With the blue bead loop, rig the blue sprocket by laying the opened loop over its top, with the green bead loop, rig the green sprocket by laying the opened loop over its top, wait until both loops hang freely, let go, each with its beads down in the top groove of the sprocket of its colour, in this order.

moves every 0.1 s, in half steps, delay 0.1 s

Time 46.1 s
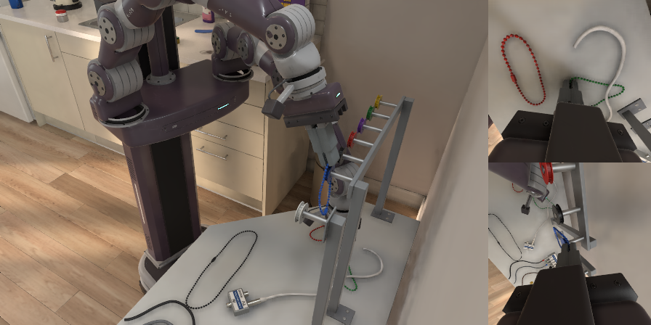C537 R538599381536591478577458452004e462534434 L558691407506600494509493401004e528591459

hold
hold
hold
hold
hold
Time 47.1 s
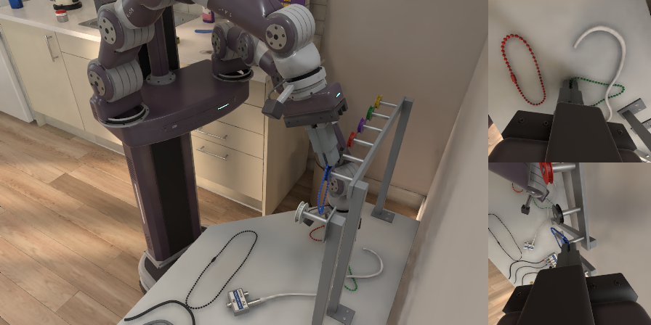C537 R538599381536591478577458452004e462534434 L558691407506600494509493401004e528591459

hold
hold
hold
hold
hold
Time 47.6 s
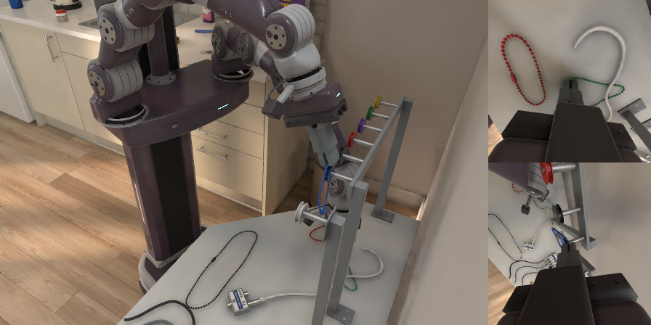C537 R538599381536591478577458452004e462534434 L558691407506600494509493401004e528591459

hold
hold
hold
hold
hold
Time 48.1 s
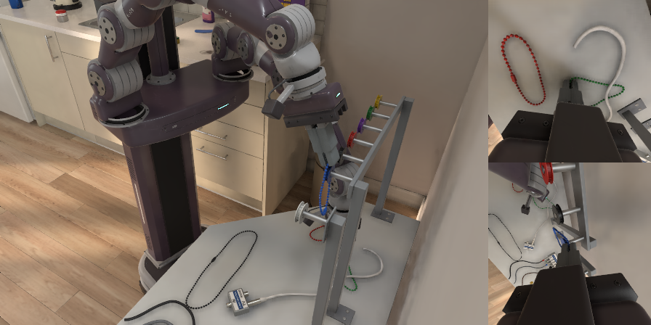C537 R538599381536591478577458452004e462534434 L558691407506600494509493401004e528591459

hold
hold
hold
hold
hold
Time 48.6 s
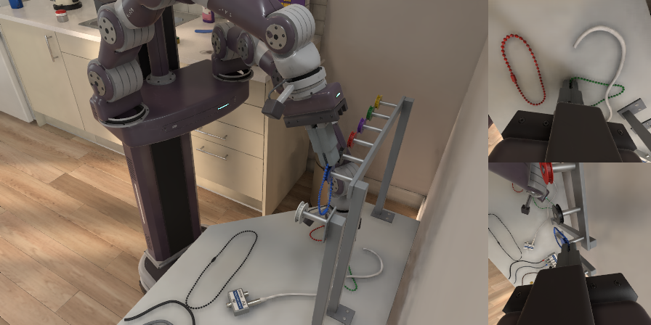C537 R538599381536591478577458452004e462534434 L558691407506600494509493401004e528591459

hold
hold
hold
hold
hold
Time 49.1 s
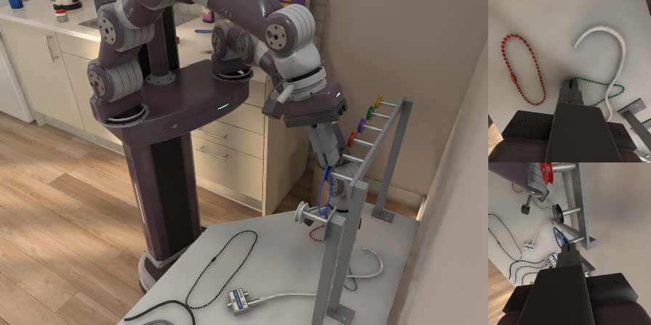C537 R538599381536591478577458452004e462534434 L558691407506600494509493401004e528591459

hold
hold
hold
hold
hold
